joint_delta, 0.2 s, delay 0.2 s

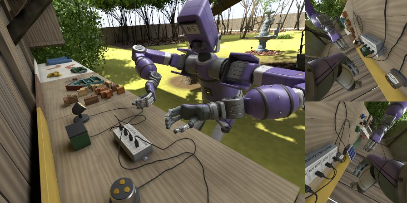R joints 146 43 -123 129 -9 -45 31, 577 -26 195, 98 -1 -19, 1 100 -1, 23, tips 15 28 124, 21 66 125, 4 66 125, -13 67 122. L joints 145 80 -120 124 -21 -6 25, 578 216 196, 99 -1 -17, 1 100 1, 23, tips 15 -28 124, 21 -66 125, 4 -66 125, -12 -67 122. Torso joints 317. Base. Camera 871 519 513, -52 -73 -45, -79 60 -7

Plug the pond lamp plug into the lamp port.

done
